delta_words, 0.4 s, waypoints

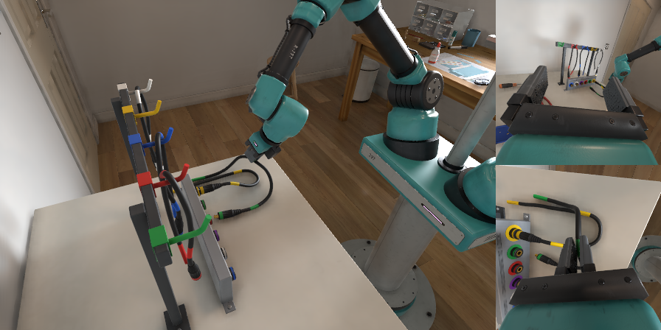R 17 549 686, -46 85 25, 70 17 70, 9. L 463 326 240, -95 -28 15, 16 0 99, 94. Camera 665, 0 65 76, 100 -1 0

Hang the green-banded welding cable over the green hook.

R left 66 up 106 near 84 tipnear 8 cw 4 tipleft 15 close 9
